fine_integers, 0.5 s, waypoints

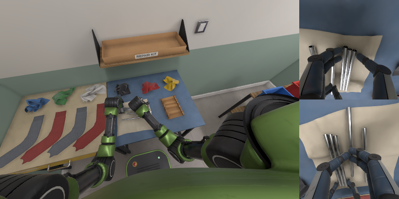R 489 -22 815, -3 0 -100, -99 13 3, 0, tips 0 -7 144, 12 7 146, -12 7 146. L 543 108 800, -1 -8 -100, 100 -6 -1, 34, tips 0 26 145, 12 -25 147, -12 -25 147. Base. Camera 100 -16 1604, 51 -12 -85, -23 -97 0
48935,-2192,81529,20616,-23410,-271,0,0,-692,14429,1151,710,14561,-1152,659,14584,54341,10811,79975,22503,21156,-1037,3444,0,2644,14532,1151,-2512,14694,-1152,-2506,14665,0,0,0

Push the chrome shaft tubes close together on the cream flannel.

49154,-2206,81780,20615,-23403,-270,0,0,144,14214,1151,-14,14406,-1152,-98,14397,54342,10808,79970,22503,21156,-1036,3517,0,2653,14528,1151,-2509,14710,-1151,-2478,14700,9,-3,-1
